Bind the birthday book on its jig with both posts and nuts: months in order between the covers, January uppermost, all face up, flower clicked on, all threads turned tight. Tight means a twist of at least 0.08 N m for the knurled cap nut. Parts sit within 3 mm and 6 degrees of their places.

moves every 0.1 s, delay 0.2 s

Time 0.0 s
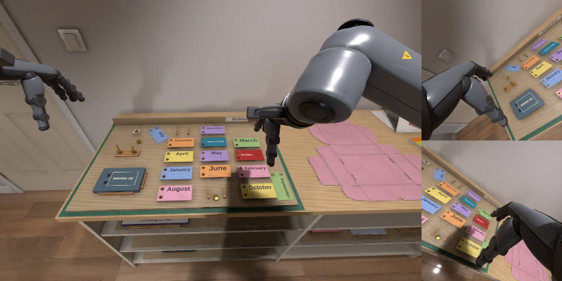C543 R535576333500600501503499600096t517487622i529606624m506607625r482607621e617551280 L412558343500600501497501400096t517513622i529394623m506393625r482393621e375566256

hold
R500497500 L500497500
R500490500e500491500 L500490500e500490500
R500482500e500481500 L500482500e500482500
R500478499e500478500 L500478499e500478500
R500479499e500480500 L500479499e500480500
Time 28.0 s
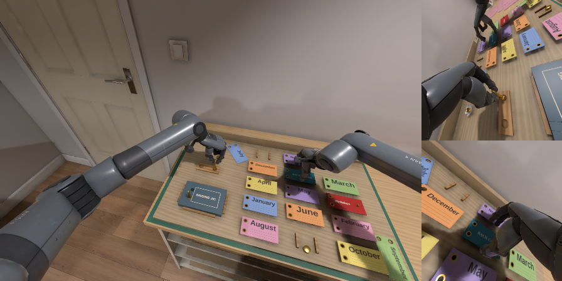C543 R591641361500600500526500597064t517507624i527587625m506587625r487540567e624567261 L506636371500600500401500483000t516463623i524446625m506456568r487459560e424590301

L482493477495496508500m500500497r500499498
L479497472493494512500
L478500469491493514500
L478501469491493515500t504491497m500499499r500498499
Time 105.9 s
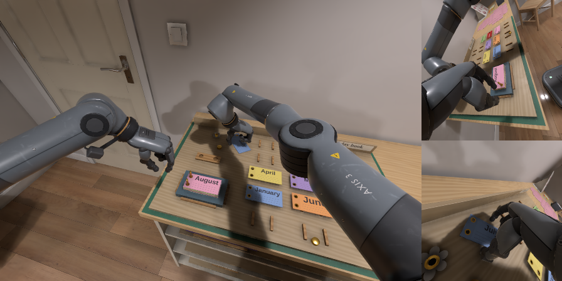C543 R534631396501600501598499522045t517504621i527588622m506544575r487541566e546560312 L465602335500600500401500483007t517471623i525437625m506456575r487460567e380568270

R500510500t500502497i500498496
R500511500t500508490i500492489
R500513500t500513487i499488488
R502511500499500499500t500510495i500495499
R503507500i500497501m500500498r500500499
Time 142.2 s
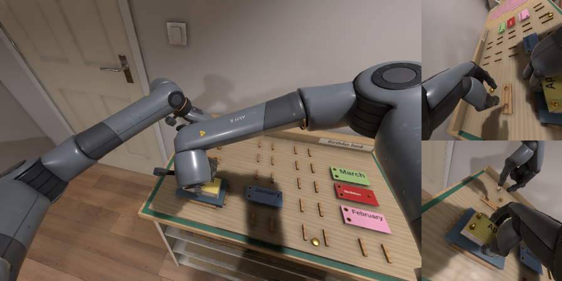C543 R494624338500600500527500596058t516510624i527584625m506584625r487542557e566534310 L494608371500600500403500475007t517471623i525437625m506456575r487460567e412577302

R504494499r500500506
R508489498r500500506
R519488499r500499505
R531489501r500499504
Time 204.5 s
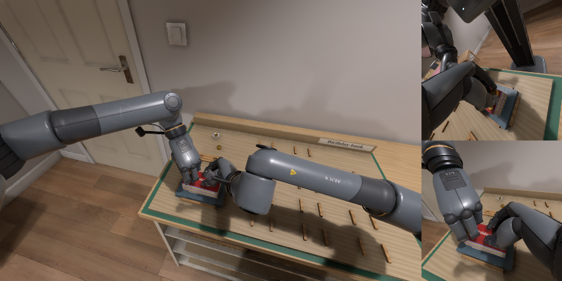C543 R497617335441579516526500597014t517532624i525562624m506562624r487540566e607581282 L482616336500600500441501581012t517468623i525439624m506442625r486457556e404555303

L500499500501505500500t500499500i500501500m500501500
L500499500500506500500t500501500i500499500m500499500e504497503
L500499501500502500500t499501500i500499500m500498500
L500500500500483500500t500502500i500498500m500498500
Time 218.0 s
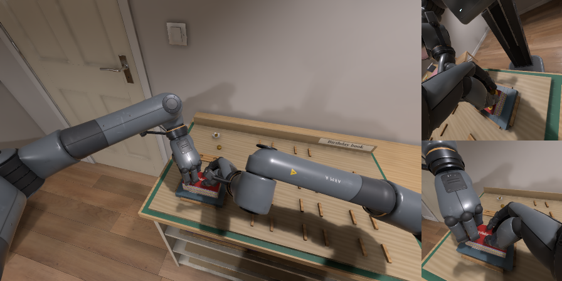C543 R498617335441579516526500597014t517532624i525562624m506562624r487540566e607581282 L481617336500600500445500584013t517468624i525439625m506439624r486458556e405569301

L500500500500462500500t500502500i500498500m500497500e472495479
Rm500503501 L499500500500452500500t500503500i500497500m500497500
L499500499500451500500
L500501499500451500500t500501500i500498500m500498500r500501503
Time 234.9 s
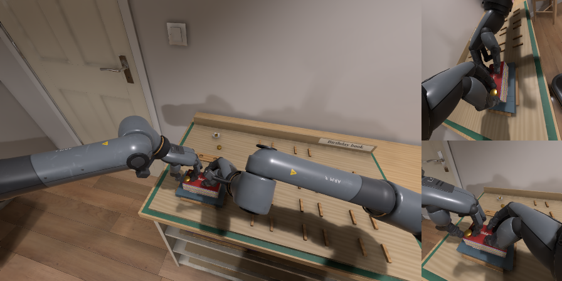C543 R497617335441579516526500597014t517532624i525562624m506563624r487540566e607581283 L482617336499600500408499462019t517471624i525436625m506435625r487460563e385563281

L501500501501477499500i500501500m500505500
L501501501501489500500i500499500m500506500
L500501501501493501500t501493498i500502499m500501499
L500501500500506501500t502485496i500506498m500503497r500500498
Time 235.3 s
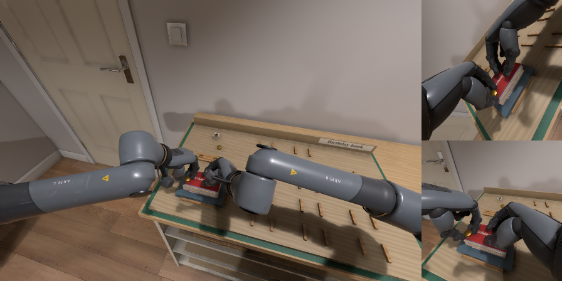C543 R498617335441579516526500597014t517532624i525562624m506562625r487540566e607581283 L482617336501600500433500425015t516471624i525439625m506440625r487460567e384570277

Rm500502501 L500501499499528500500t502484496r500500497
L500500500500543500500t502488497
L499500501500547500500t502487496i500506498m500504498r500500497
L500500501500548500500t502484496i499508498m500506498r500500497
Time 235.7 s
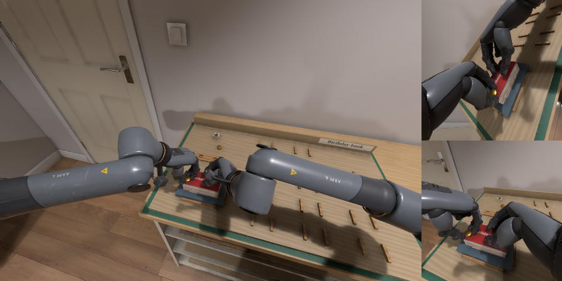C543 R498617335441579516526499597014t517532624i525562624m506562625r487540566e607581283 L482617336500600500424500435012t516469624i525440624m506441624r487460565e384568278

L500500501500549499500t502482494i499509497m500507497
L500500501499550499500t502481494i499510497m500508497r500500497
L500500501499551500500t502480493i499511496r500500497
L500500501500551500500
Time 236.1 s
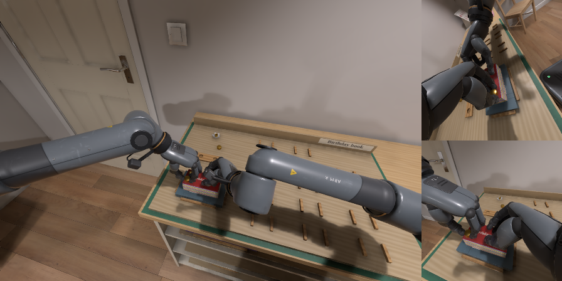C543 R498617335441579516526499597014t517532624i525562624m506562625r487540566e607581283 L482617336500600501400500510011t516468624i525439625m506442624r487460562e387563285

L500500500500550500500r500499497
L500500500500541501500
L500499500500521501500
L500499500500506501500
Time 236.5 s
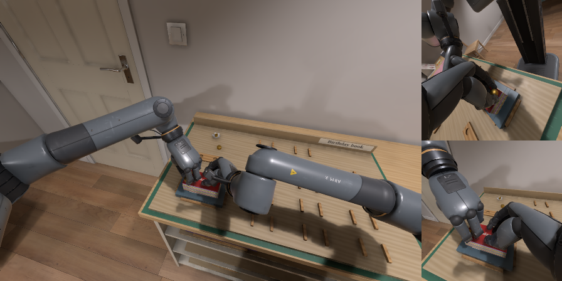C543 R498617335441579516526500597014t517532624i525562624m506562625r487540566e607581282 L482617336501600500427501569011t516468623i525439625m506442624r487460559e400568297

Lm500508496r500498499
hold
hold
L500500501500502500500t501485495i499509497m500506497
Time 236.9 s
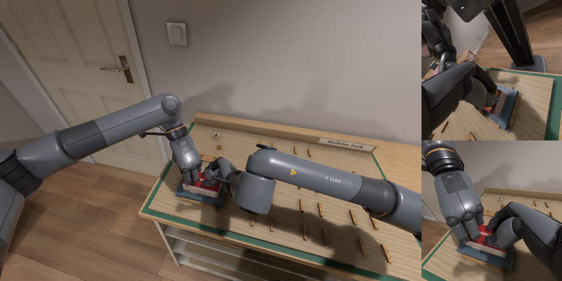C543 R498617335441579516526500597014t517532624i525562624m506562624r487540566e607581282 L482617336501600500442500581011t516468623i525439624m506442624r487458557e405569300

L500500501500505500500t500494499i500503499m500502499
L500499501500506500500t500501500i500499500m500499500r500501500
L500499500500502500500t500501500i500499500m500499500
L501500500500483500500t500502500i500498500m500498500
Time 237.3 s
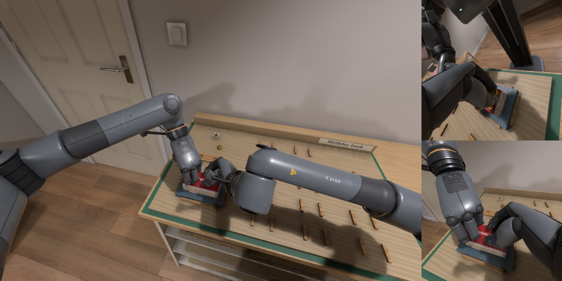C543 R498617335441579516526500597014t517532624i525562624m506562625r487540566e607581282 L482617336501600500444500583011t516468623i525439625m506441624r486457556e405569301

L500501499500462501500t500502500i500498500m500498500
L499500499500452501500t500503500i500497500m500496500e466493472
L500500499500451500500m500497500
L501500500500451499500t500501500i500499500m500497500r500500502
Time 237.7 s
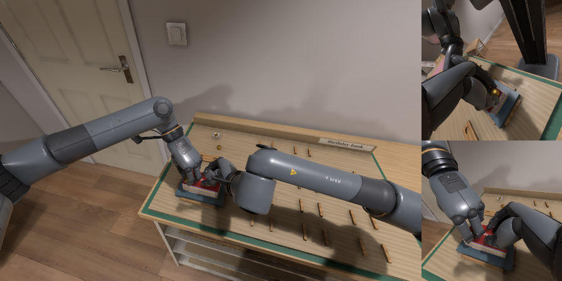C543 R497617335441579516526500597014t517532624i525562624m506562625r487540566e607581282 L482617336499600500420499560017t516471624i525436625m506439625r487458556e400569297

L501501500500451499500t501500500m500498500r500501505
L500501499500451500500m500498500r500502506
L501501499500452500500t501496500i500503500m500503500r500502509
L502500499500453500500t500494500i500505500m500505500e492511484
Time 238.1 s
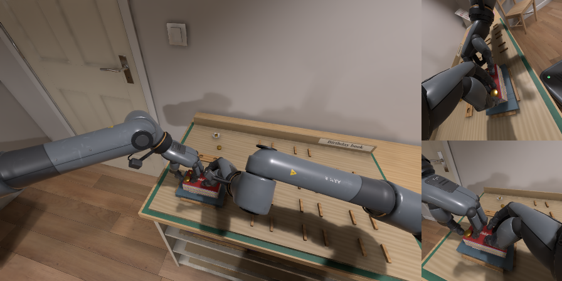C543 R497617335441579516526500597014t517532624i525562624m506562625r487540566e607581282 L482617336500600500400500490021t516473624i525435625m506435625r487459559e388565285

L502500499501455500500t500494500i499505500r500500504
L501500501501467499500t500499500i499505500m500505500
L501500501501482499500t501500499i499506500m500505500
L501501500500490500500t501497499i500502500m500501500
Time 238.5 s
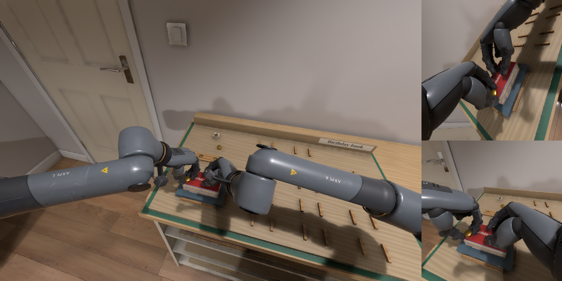C543 R498617335441579516526500597014t517532624i525562624m506562625r487540566e607581283 L483617336500600500428500431015t516470624i525439625m506439625r487460567e384568278

L501501500500494501500t502487497i500503498m500502498r500500499
L500501500500513501500t503479495i500505498m500504497r500500497
L499501500500535500500t504475492i499508496m500509495
L499501501500546500500i499509497m500509496r500500497
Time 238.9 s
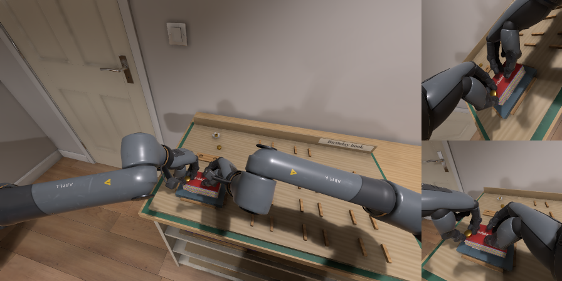C543 R498617335441579516526500597014t517532624i525562624m506562625r487540566e607581283 L483617336500600500436500423013t515470624i525441625m506441625r487460566e385571278

L500501501500548500500t502479493i499510496r500500497
L500500501500548499500r500500497
L501500501499549499500r500500497
L501500501499550500500
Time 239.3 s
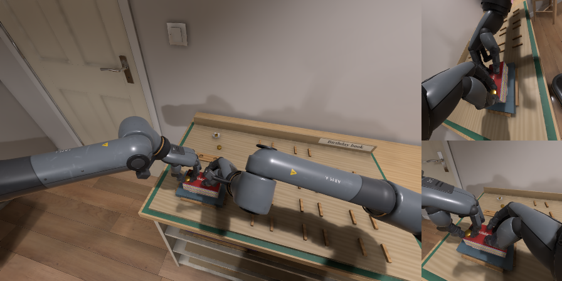C543 R498617335441579516526499597014t517532624i525562624m506562625r487540566e607581283 L482617336499600501402500479011t517468624i525440625m506441624r487460562e385563281

L501500501500551500500r500500497
L501500501500551499500
L501500501500550500500
L501500500499536500500t500479493r500499499
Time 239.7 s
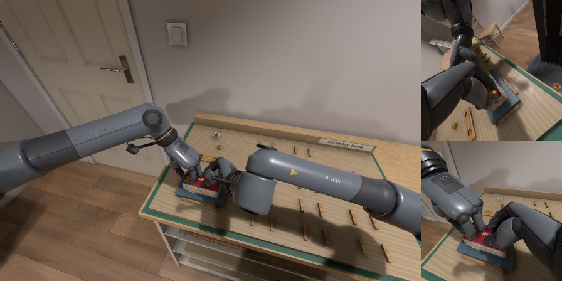C543 R498617335441579516526499597014t517532624i525562624m506562625r487540566e607581282 L482617336500600501414500550011t517468624i525440624m506441624r487460559e394566292

L501500500499516500500
L501500500
Lt497480492i499511496r500499499
hold
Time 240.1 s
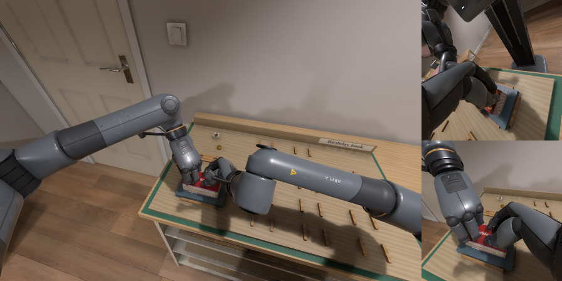C543 R497617335441579516526500597014t517532624i525562624m506562624r487540566e607581282 L482617336501600500441501581010t519468624i525440625m506442624r487459558e404568300

hold
Lt496480493r500499499
Lt497488497i500507498m500505498r500499500
Lt500498500i500501500m500501500r500500501
Lt500501500i500499500m500499500r500501501
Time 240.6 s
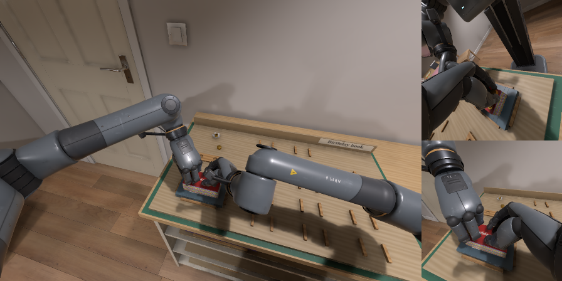C543 R498617335441579516526500597014t517532624i525562624m506562624r487540566e607581282 L482617336501600500441500581010t519468624i525440625m506442624r487458557e404568300

Li500498500m500498500r500501500
Lt499501500i500498500m500497500
Lt499502500i500497500m500497500
Lt499504499i500495500m500494500r500501503
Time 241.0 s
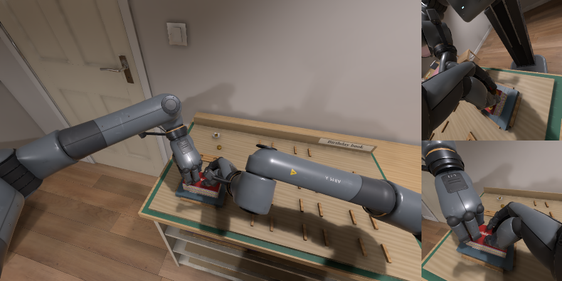C543 R498617335441579516526500597014t517532624i525562624m506562625r487540566e607581282 L482617336501600500441500581014t520470624i525438625m506441624r487458557e404568301

Lt498505499r500501505
Lt498502499m500496500r500501507
Lm500498500r500501506
L500497500t499501500i500498500m500497500r500500505
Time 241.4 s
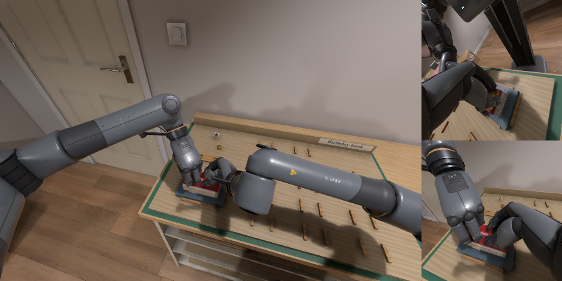C543 R497617335441579516526500597014t517532624i525562624m506562625r487540566e607581282 L482617336501600500441500581022t519473624i525434625m506435624r487459559e405569301

L500491500
L501486502
L503486507500497500500
L506491514500493500500
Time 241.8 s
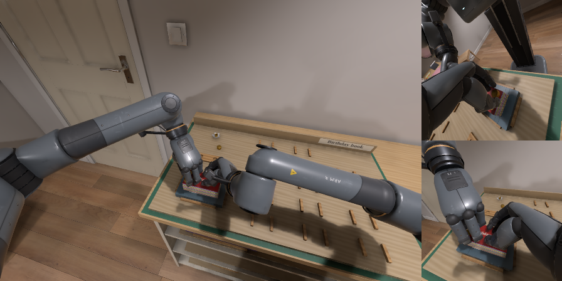C543 R497617335441579516526500597014t517532624i525562624m506562625r487540566e607581282 L482615336501600500441500581027t517475623i525432625m506432624r487460566e404568301

L510497520500489501500
L512501523500485501500
L512503522500482500500e505497504
L510503522500481500500e503498502
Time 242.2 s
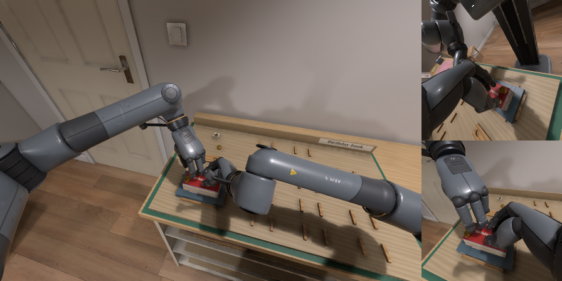C543 R498617335441579516526500597014t517532624i525562624m506562625r487540566e607581283 L485611342500600500434500575028t517475623i526431625m506431624r487460566e407567303

Rm500503502 L510503520501481500500e502501501
L510503519501481500500e501502500
L509502518500481500500e500502499
L508502517500481500500
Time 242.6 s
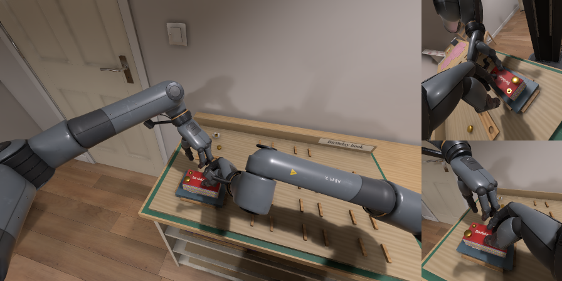C543 R498617335441579516526500597014t517532624i525562624m506562625r487540566e607581282 L490612351500600500416500554028t517475623i526431625m506431624r487460566e409566304

L508503517501481500500
L508503517501481500500
L508502516500481499500
L508502516500481499500
